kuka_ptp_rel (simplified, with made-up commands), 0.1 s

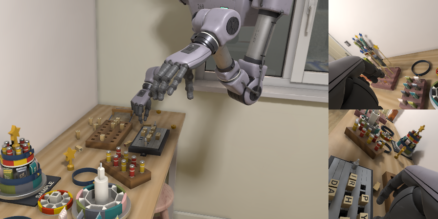R joints -47 15 116 29 -31 -25, 187 -290 91, 3 3 -100, 94 35 3, 11, tips 15 29 125, 22 64 126, 5 44 64, -12 42 57, -28 40 52. L joints 3 -4 138 -3 -94 -3, 439 260 394, 17 0 -99, -99 0 -17, 96, tips 15 12 123, 26 -105 124, 5 -106 125, -16 -106 122, -40 -102 103. Torso joints 749. Base. Camera 905 868 620, -55 -76 -33, -82 57 5

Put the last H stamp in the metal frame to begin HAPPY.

R: PTP_REL {A1 2.67, A2 0.40, A3 -1.29, A4 -2.92, A5 -0.87, A6 5.54}
R: SET_middle({middle_x 0.0, middle_y 0.0, middle_z 1.1})
R: SET_ring({ring_x 0.1, ring_y -0.5, ring_z 1.0})
R: SET_little({little_x -0.4, little_y -0.5, little_z 1.0})
L: PTP_REL {A1 -0.05, A2 0.03, A3 0.03, A4 0.02, A5 0.00, A6 0.01}
